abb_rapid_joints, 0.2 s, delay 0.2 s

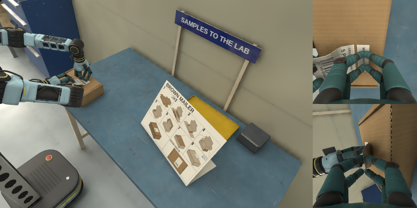R joints 55 17 -113 111 -20 -101 -60, 429 -12 124, 94 -2 -35, -34 18 -92, 3, tips 18 -10 129, 19 9 129, -19 7 127, -19 -10 129. L joints 65 2 -77 59 62 -86 -126, 517 -13 94, 0 0 -100, 100 -1 0, 0, tips 19 4 130, 19 -6 130, -19 -4 130, -19 6 130. Torso joints 773. Base. Camera 6 -945 956, 55 40 -73, 64 -77 6
T_ROB_R: MoveAbsJ [55.0,17.2,-112.8,110.7,-19.9,-100.6,-59.7], vmax, fine, tool0;
T_ROB_R: g_MoveTo 3.1;
T_ROB_R: Set_thumb [18.4,-10.0,128.8];
T_ROB_R: Set_index [18.6,9.3,129.0];
T_ROB_R: Set_middle [-18.6,7.4,127.3];
T_ROB_R: Set_ring [-18.6,-10.0,129.3];
T_ROB_L: MoveAbsJ [64.5,2.3,-77.5,59.1,62.1,-86.1,-125.5], vmax, fine, tool0;
T_ROB_L: g_MoveTo 0.0;
T_ROB_L: Set_thumb [18.7,3.9,129.8];
T_ROB_L: Set_index [18.6,-6.0,130.1];
T_ROB_L: Set_middle [-18.6,-4.0,129.9];
T_ROB_L: Set_ring [-18.6,6.1,129.6];
Set_torso [772.6];
Set_base [0.0,0.0,0.0];

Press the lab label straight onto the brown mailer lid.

T_ROB_R: MoveAbsJ [58.4,15.4,-117.1,106.9,-22.2,-100.5,-67.0], vmax, fine, tool0;
T_ROB_R: g_MoveTo 2.7;
T_ROB_R: Set_thumb [18.4,-10.5,128.0];
T_ROB_R: Set_index [18.6,8.9,128.8];
T_ROB_R: Set_middle [-18.6,-0.4,123.6];
T_ROB_R: Set_ring [-18.6,-9.8,129.2];
T_ROB_L: MoveAbsJ [64.0,1.8,-77.7,57.7,62.0,-85.2,-126.3], vmax, fine, tool0;
T_ROB_L: Set_thumb [18.7,-11.0,122.2];
T_ROB_L: Set_index [18.6,16.9,117.5];
T_ROB_L: Set_middle [-18.6,17.7,117.3];
T_ROB_L: Set_ring [-18.6,-15.1,117.7];
Set_base [0.0,0.1,0.0];
